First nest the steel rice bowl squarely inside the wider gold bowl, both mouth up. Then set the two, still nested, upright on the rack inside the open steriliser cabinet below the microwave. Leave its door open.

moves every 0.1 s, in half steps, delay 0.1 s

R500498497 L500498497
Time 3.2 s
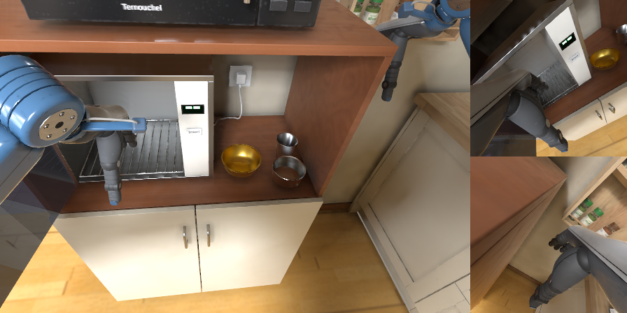C545 R600581417501600500488500599136t521485675i530648677m506649678r482650673l460647646e664589323 L444607347501600500511500401136t521515675i530352677m506351678r482350673l460353646e380603247

hold
Ri501500500m501500500r500485502l500497502
Ri503500500m502500500r501441491l502469509
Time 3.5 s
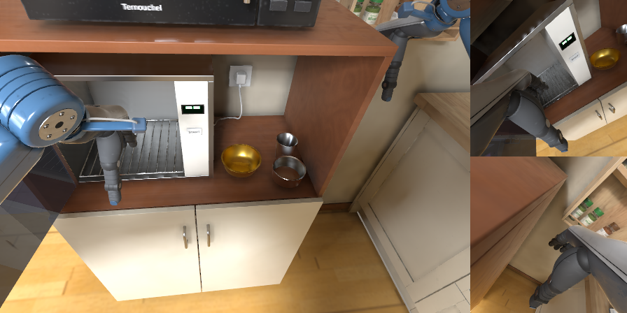C545 R600581417501600500488500599136t521485675i530648677m506649678r482649673l460647646e664589323 L444607347501600500511500401136t521515675i530352677m506351678r482350673l460353646e380603247

Ri503500500m503500500r502417458l509424494
Rr503431425l510414454
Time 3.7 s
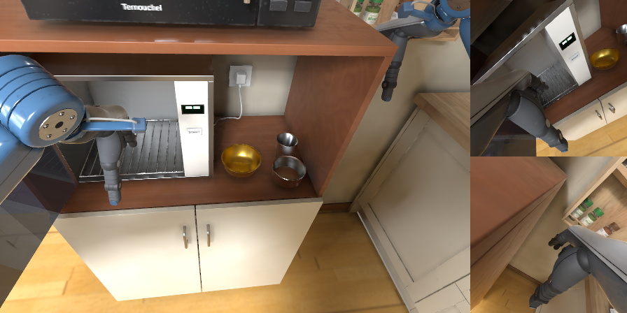C545 R600581417501600500488500599136t521485675i532648677m507649678r483606670l462625654e664589323 L444607347501600500511500401136t521515675i530352677m506351678r482350673l460353646e380603247

Rr502469435l506446436
Rl501487452
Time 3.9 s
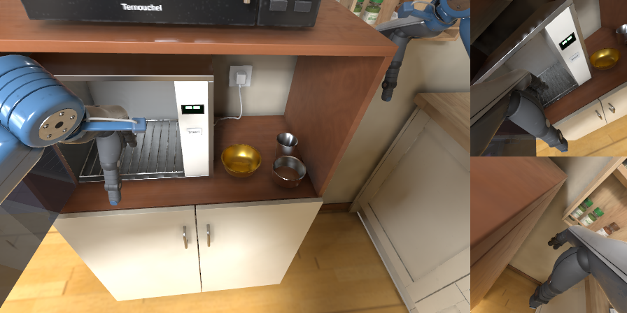C545 R600581417501600500488500599136t521484675i533648677m509649678r485558613l469557621e664589323 L444607347501600500511500401136t521515675i530352677m506351678r482350673l460353646e380603247

Rr501500492l499502479
Ri501498501r501500497l501502492
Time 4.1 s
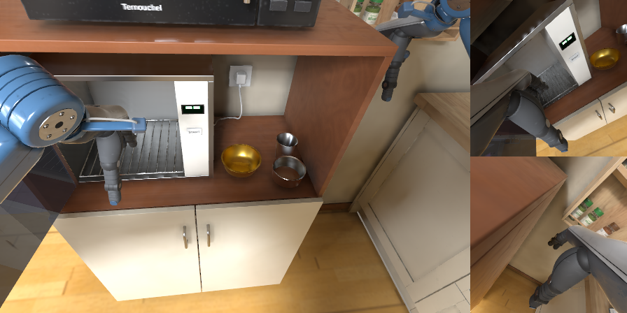C545 R600581417501600500488500599136t521484675i533648677m509649678r485557596l469555591e664589323 L444607347501600500511500401136t521515675i530352677m506351678r482350673l460353646e380603247

R506502485501494502500t500504501i501493501m500496500 L492514493501504502500
R516508465502488506500t500505501m500495500l501500498 L478540484504510502500
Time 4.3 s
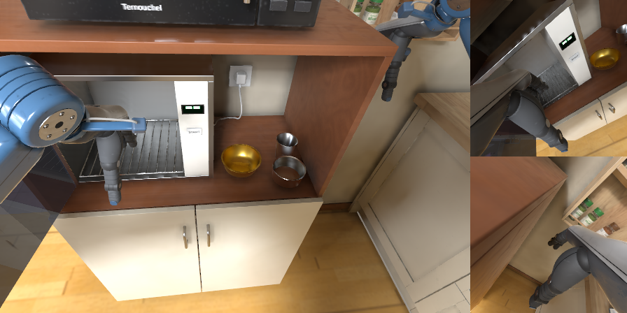C545 R600581417501600500488500599136t521484675i534647677m509649678r486557594l469555586e664589323 L444607347501600500511500401136t521515675i530352677m506351678r482350673l460353646e380603247

R525512446502482509500t500504501i500495500m500495500 L468558474503514500500
R526514435500478510500t500505501m500495500 L466562468503514500500e467468400
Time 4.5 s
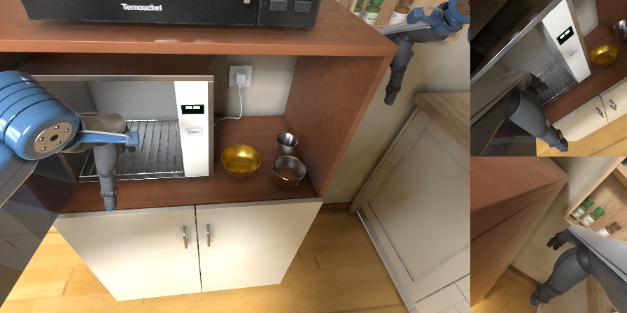C545 R601583413498600501482499598133t522489676i534641678m509645678r486557594l470555585e667590320 L441613346500600501507501400136t521515675i530351677m506351678r482350673l460353646e379603241

R525516434497476510500t500506501i500498500m500498500 L465564467502514499500
R525522434496476508500t500502500i499500500 L466564465500514500500
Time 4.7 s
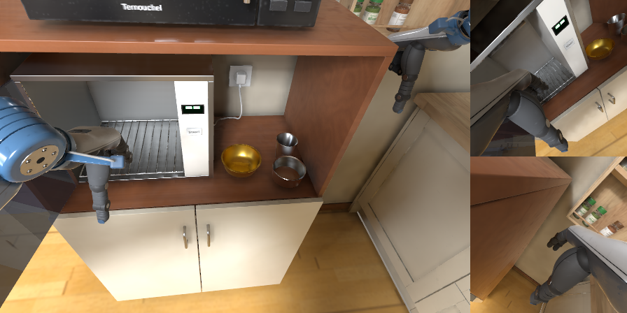C545 R604584406495600501474497597129t522491677i534640678m509642678r486557594l470555585e673593313 L437620342500600501501501400136t521515675i530351677m506351678r482350673l460353646e375600230

R523524435495476506500t500501500i500499500m500498500 L468562464500514500500
R521524432495474506500t500498500i500501500m500499500 L470560460500512500500e517516420
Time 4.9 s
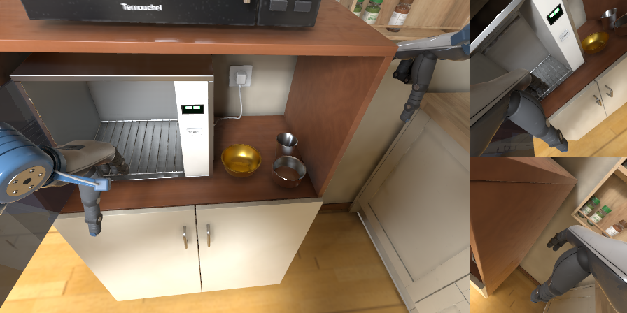C545 R606587399493600500466497594126t522493677i533640678m509642678r486557594l470555585e678594306 L434626339500600501496501400136t521515675i530351677m506351678r482350673l460353646e373596220

R519526426495472506500t499500500m500498500 L471560452500512500500e548558414
R520528420494472505500 L471564444500510500500e573582410
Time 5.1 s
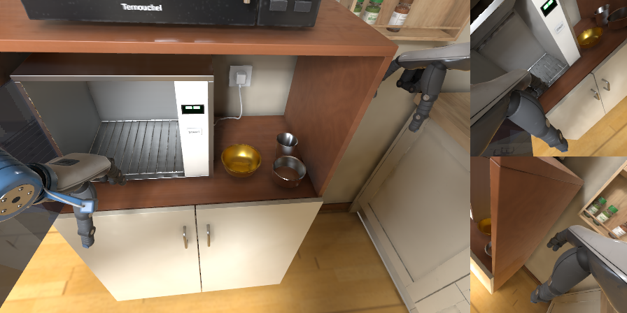C545 R608589392491600498457497590127t522492677i534640678m509641678r486557594l470555585e682596299 L431633335500600501491501400136t521515675i530351677m506351678r482350673l460353646e374596211

R515532414495468504500t500501500 L469566436498510501500e587586407
R510536407495466504500 L467568427498510501500e576556402
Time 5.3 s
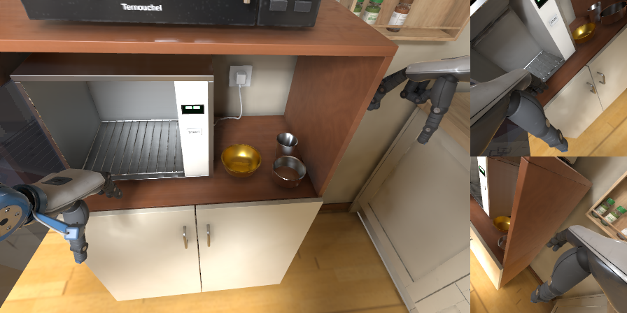C545 R610592383490599496447498585126t521493677i534640678m509640678r486557594l470555585e687597291 L428639329501600502487502401136t521515675i530351677m506351678r482350673l460353646e381604200

R502542406496464501500 L469566423498510501500e551514401
R495542406497464500500 L471560422497510502500
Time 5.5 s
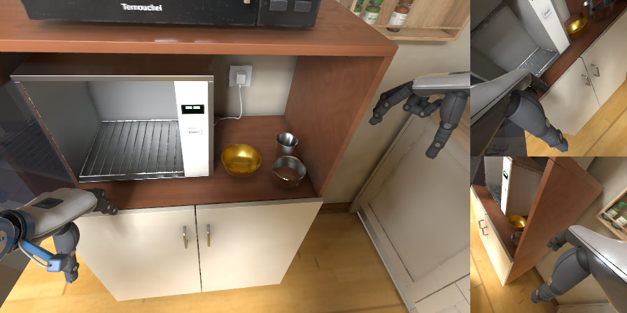C545 R611596373489599495437497578126t521493677i534640678m509640678r486557594l470555585e690599283 L424647321501600502483502402136t521515675i530351677m506351678r482350673l460353646e391611189

R481544409498464497500e505522446 L474550429497508502500
R468548411499464496500 L477540440498506501500
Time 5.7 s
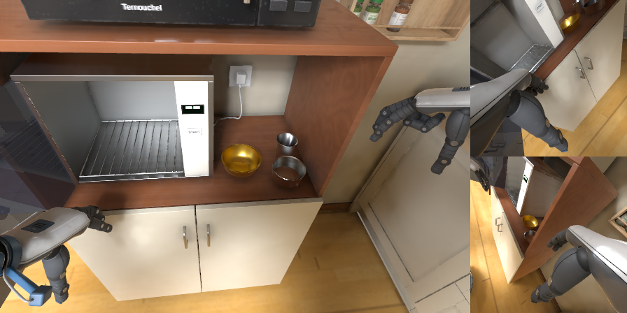C545 R610601363491599494427497569126t521493677i534640678m509640678r486557594l470555585e692600275 L421653313501600502479502402136t521515675i530351677m506351678r482350673l460353646e395609178

R453550418502464496500 L485524464
R441550425505466494500 L494510485
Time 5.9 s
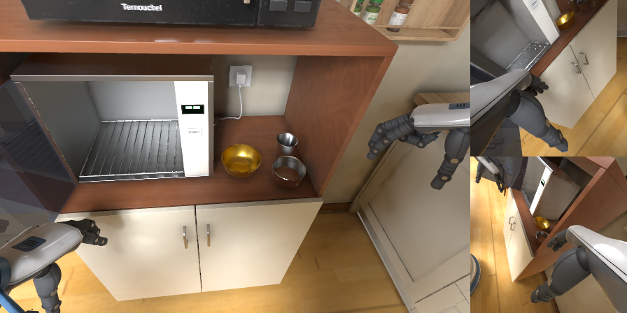C545 R606606354493600494419498559126t521493677i534640678m509640678r486557594l470555585e692603269 L419657307501600502477502403136t521516675i530351677m506351678r482350673l460353646e397607170

R424548439508472494500
R413546455510478493500e470534513
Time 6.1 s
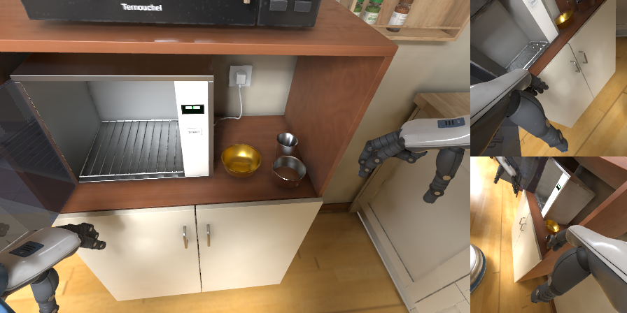C545 R599612347496600497413498548126t521493677i534640678m509640678r486557594l470555585e692605266 L419657306501600502477502403136t521516675i530351677m506351678r482350673l460353646e398606168

R405540474512484493500e456544531
R400536493515490494500e444550542 L502498499
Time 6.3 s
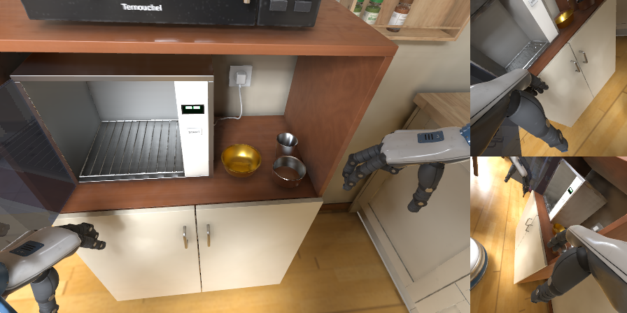C545 R590617343500600500409500542126t521493677i534640678m509640678r486557594l470555585e689608267 L418657306500600501477501403136t521516675i530351677m506351678r482350673l460353646e398606169

R400532513516500495500e430554550
R400528528518508497500e420556553
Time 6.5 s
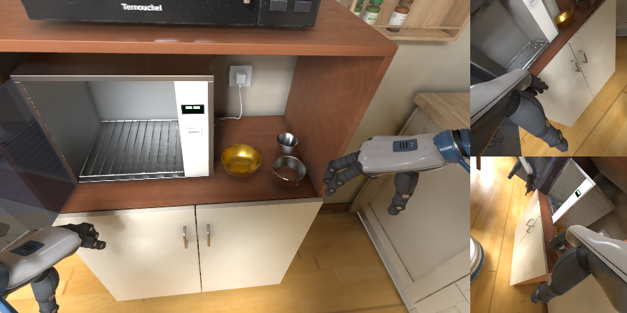C545 R579621344503600506408500539126t521493677i534640678m509640678r486557594l470555585e683613272 L419657306500600501477501403136t521516675i530351677m506351678r482350673l460353646e398606169

R408526544516514495500e411556555
R415522557516520495500
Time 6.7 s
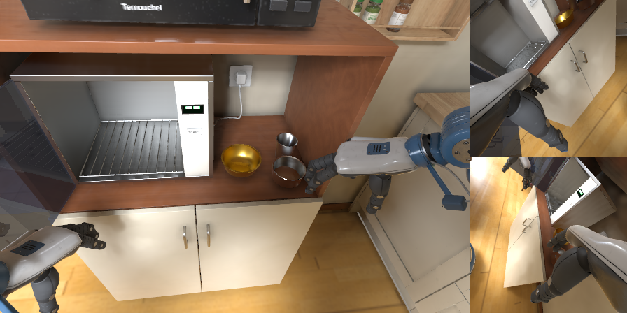C545 R569624347505599511410500543126t521493677i534640678m509640678r486557594l470555585e675619278 L419657307500600501477501403136t521516675i530351677m506351678r482350673l460353646e398606169

R425520569515526496500
R435518579515532496500
